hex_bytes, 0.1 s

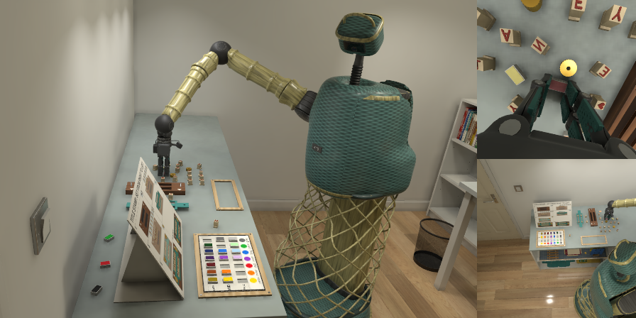R -286 775 1691, 0 100 0, 10 0 -99, 29. Base. Camera 799, 3 37 93, 100 -9 0

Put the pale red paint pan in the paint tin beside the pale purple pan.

8047FE7CD800800800FF4800800800
